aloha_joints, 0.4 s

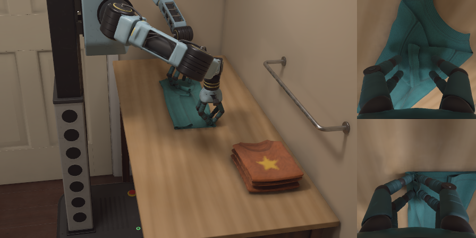R joints 71 39 -105 100 -111 67 69, 419 -143 809, 0 0 -100, -100 2 0, 10, tips 18 -15 129, 19 10 129, -19 11 129, -19 -11 129. L joints 75 45 -111 114 -114 67 108, 365 157 820, -1 2 -100, 85 53 0, 57, tips 19 37 131, 19 -36 131, -19 -37 131, -19 36 131. Torso joints 751. Base. Camera -23 -1632 1732, 18 84 -52, 98 -19 3
[1.303, 0.791, -1.934, 1.987, -1.995, 1.176, 1.879, 0.51, 0.019, 0.037, 0.131, 0.019, -0.036, 0.131, -0.019, -0.037, 0.131, -0.019, 0.036, 0.131, 1.241, 0.682, -1.832, 1.751, -1.939, 1.172, 1.199, 0.09, 0.018, -0.015, 0.129, 0.019, 0.010, 0.129, -0.019, 0.011, 0.129, -0.019, -0.011, 0.129, 0.751, 0.000, 0.000, 0.000]

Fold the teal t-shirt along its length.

[1.301, 0.802, -1.933, 1.993, -2.002, 1.164, 1.876, 0.51, 0.019, 0.037, 0.131, 0.019, -0.036, 0.131, -0.019, -0.036, 0.131, -0.019, 0.036, 0.131, 1.240, 0.687, -1.834, 1.763, -1.945, 1.173, 1.207, 0.11, 0.018, -0.016, 0.130, 0.019, 0.012, 0.130, -0.019, 0.013, 0.130, -0.019, -0.013, 0.130, 0.751, 0.000, 0.000, 0.000]
